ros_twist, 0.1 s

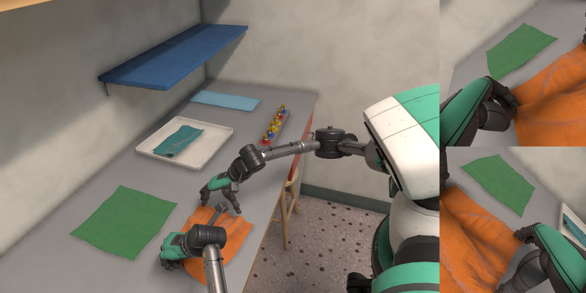R 574 -110 53, -4 1 -100, 100 2 -4, 96, tips 15 -12 123, 21 106 124, 4 107 125, -13 107 122, -28 104 102. L 601 91 35, 4 -11 -99, -100 8 -5, 0, tips 15 -52 119, 22 -59 125, 4 -56 125, -12 -52 122, -28 -54 109. Base. Camera 267 526 760, 35 -75 -56, -92 -40 -5

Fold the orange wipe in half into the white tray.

right_twist: {linear: {x: 0.000, y: 0.000, z: 0.000}, angular: {x: 0.00, y: 0.00, z: 0.00}}
right_gripper: {position: 0.096}
right_thumb: {thumb_x: 0.000, thumb_y: 0.000, thumb_z: 0.000}
right_index: {index_x: 0.000, index_y: 0.000, index_z: 0.000}
right_middle: {middle_x: 0.000, middle_y: 0.000, middle_z: 0.000}
right_ring: {ring_x: 0.000, ring_y: 0.000, ring_z: 0.000}
right_little: {little_x: 0.000, little_y: 0.000, little_z: 0.000}
left_twist: {linear: {x: 0.020, y: 0.002, z: 0.002}, angular: {x: 0.00, y: 0.00, z: 0.00}}
left_gripper: {position: 0.000}
left_thumb: {thumb_x: 0.000, thumb_y: 0.000, thumb_z: 0.000}
left_index: {index_x: 0.000, index_y: 0.000, index_z: 0.000}
left_middle: {middle_x: 0.000, middle_y: 0.000, middle_z: 0.000}
left_ring: {ring_x: 0.000, ring_y: 0.000, ring_z: 0.000}
left_little: {little_x: 0.000, little_y: 0.000, little_z: 0.000}
cmd_vel: {linear: {x: -0.030, y: 0.000}, angular: {z: 0.00}}
